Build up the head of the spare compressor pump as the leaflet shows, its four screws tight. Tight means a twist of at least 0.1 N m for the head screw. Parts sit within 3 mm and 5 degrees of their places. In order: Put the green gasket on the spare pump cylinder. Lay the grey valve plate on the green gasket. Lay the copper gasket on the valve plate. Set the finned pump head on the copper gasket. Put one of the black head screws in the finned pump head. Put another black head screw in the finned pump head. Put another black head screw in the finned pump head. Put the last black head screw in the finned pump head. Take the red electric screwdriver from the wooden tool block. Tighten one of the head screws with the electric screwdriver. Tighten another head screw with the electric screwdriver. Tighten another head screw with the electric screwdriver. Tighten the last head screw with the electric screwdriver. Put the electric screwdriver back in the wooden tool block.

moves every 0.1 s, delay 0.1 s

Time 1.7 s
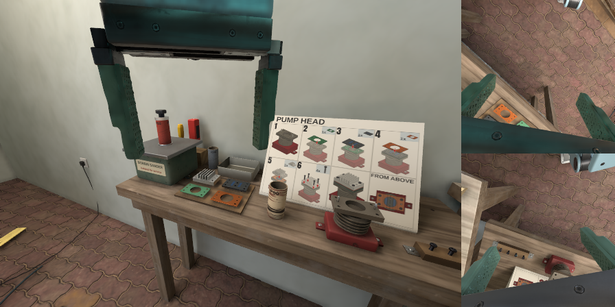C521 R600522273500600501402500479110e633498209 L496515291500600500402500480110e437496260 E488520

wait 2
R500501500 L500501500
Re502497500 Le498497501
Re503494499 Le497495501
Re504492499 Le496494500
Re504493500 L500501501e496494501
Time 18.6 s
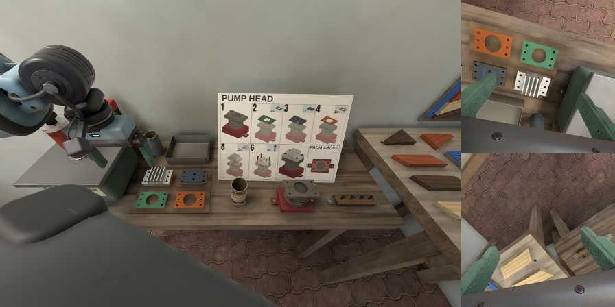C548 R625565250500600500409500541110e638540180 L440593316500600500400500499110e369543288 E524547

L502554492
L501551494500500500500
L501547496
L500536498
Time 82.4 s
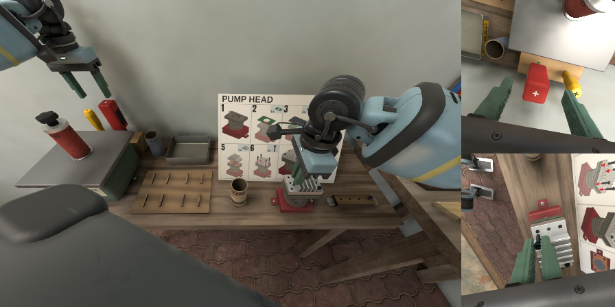C548 R547592311500600500501500600010e605546261 L399567372500600500400500499067e380533302 E524547

R500502500
R500504500
R501505499
R501505499
R500505500
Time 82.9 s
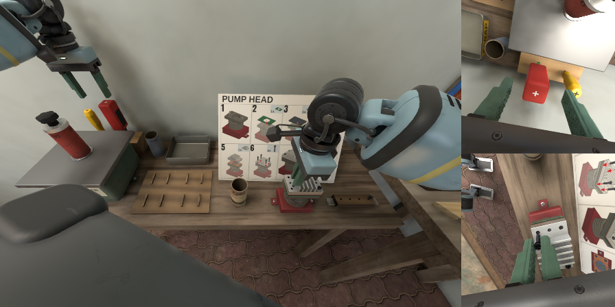C548 R548594311500600500501500600010e606547261 L399567372500600500400500499067e380533302 E524547

R500506500
R500506500
R500506500
R500505500
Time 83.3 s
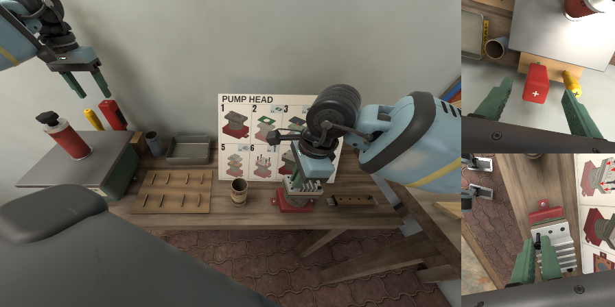C548 R548596311500600500501500600010e606548261 L399567372500600500400500499067e380533302 E524547

R500505500
R500505500
R500505500
R500505500
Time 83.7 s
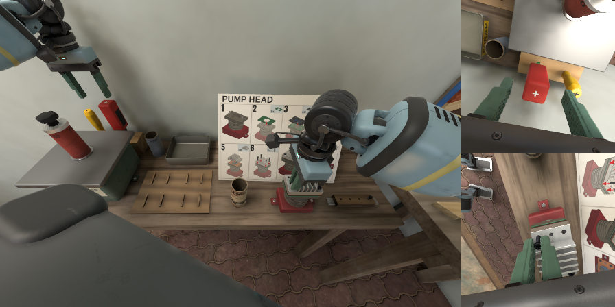C548 R548598311500600500501500600010e606549261 L399567372500600500400500499067e380533302 E524547

R500506500
R500506500
R500506500
R500505500
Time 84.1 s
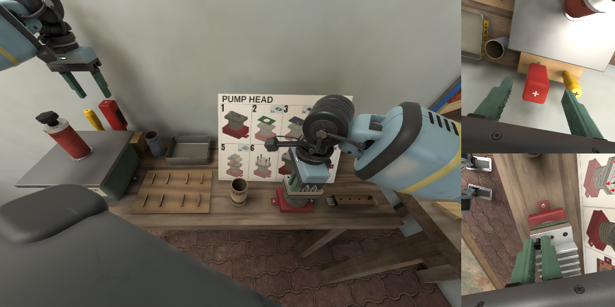C548 R548601311500600500501500600010e606550260 L399567372500600500400500499067e380533302 E524547

R500505500
R500504500
hold
hold
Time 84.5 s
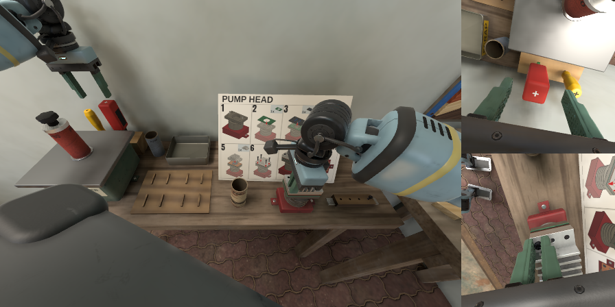C548 R548602311500600500501500600010e606551260 L399567372500600500400500499067e380533302 E524547

R500501500500500500512
hold
hold
hold
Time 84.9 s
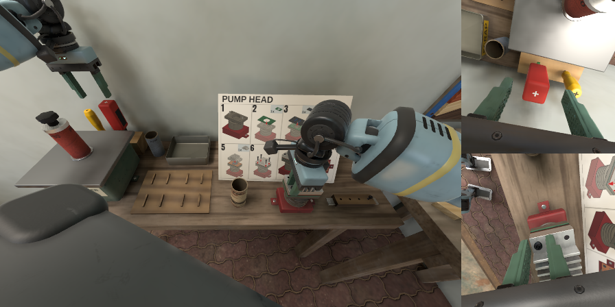C548 R548603311500600500501500600022e606551260 L399567372500600500400500499067e380533302 E524547

R500495500
R500487500
R505481501
R514483503
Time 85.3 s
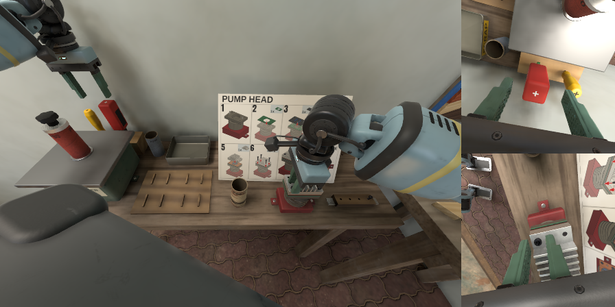C548 R548598311500600500501500600022e606549260 L399567372500600500400500499067e380533302 E524547

R527489506500500500503
R539496508
R549500509
R554502510
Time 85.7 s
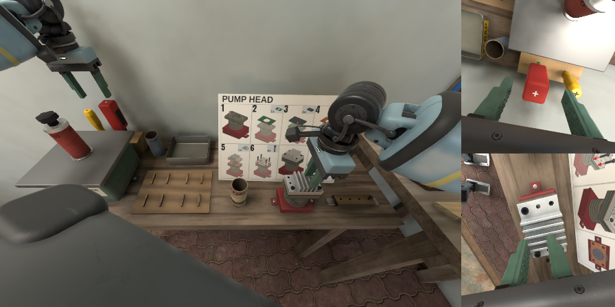C548 R567595315500600500501500600025e613547255 L399567372500600500400500499067e380533302 E524547

R555505509
R555509506
R555513503
R554517501
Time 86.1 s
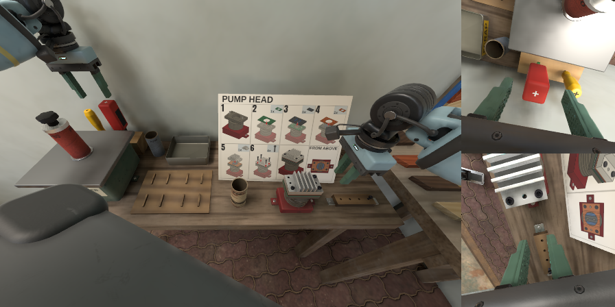C548 R590600317500600500501500600025e620549247 L399567372500600500400500499067e380533301 E524547

R552520499
R552521498
R548522498
R541523498
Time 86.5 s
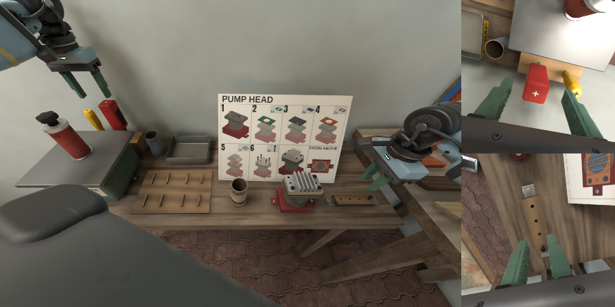C548 R609608316500600499501501600025e625553240 L399567372500600500400500499067e380533302 E524547

R529523499
R515521500
R504515500
R500507500
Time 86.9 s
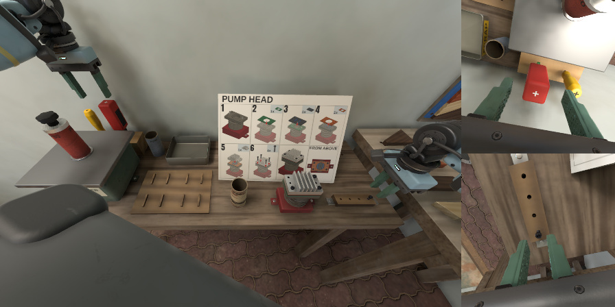C548 R617617315500600499501501600025e625556239 L399567372500600500400500499067e380533301 E524547

hold
hold
hold
R500505500
R501510500
